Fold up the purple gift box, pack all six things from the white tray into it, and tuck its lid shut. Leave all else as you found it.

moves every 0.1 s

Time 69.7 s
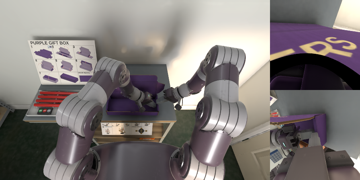C555 R535677351438578506579562503000e565568324 L533687351570571499571430499000e481583327 E500555

R496509498499503467500 L503500499
R497509497499502468500 L502500500
R497509497500502475500
R497509497500501483500 L502501500
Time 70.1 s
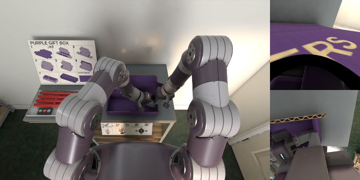C555 R536678351479598507598521500000e548558320 L533687350571571499571429499000e481583327 E500555

R497509497499501487500
R497510496499501488500
R496510496499501488500
R496511496498501486500
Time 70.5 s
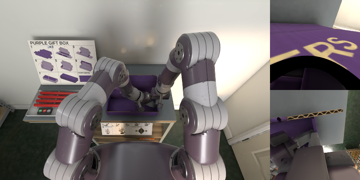C555 R535678352499600507600501499000e539556321 L533687350571571499571429499000e481583327 E500555

R496511496498502485500
R497512496499502486500 L501500499
R497513496499501492500 L500500499
R500499499500500500510 L500499500
